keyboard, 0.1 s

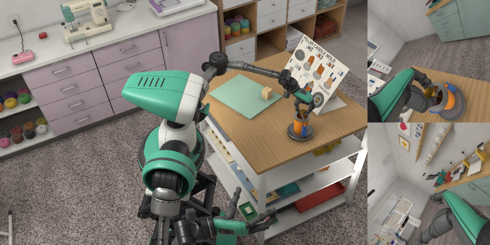R 90 857 572, 67 -9 73, 74 4 -67, 96, tips 15 -12 123, 21 106 124, 4 106 125, -13 107 122, -28 104 102. L 445 1210 1315, -1 100 1, -96 -1 29, 22, tips 16 -27 125, 23 -63 126, 6 -65 125, -9 -40 58, -21 -40 53. Base. Camera 1369, -9 67 74, 99 14 0

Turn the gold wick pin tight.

L> e9 x15 ring -1 -1 0 little 0 -1 -1
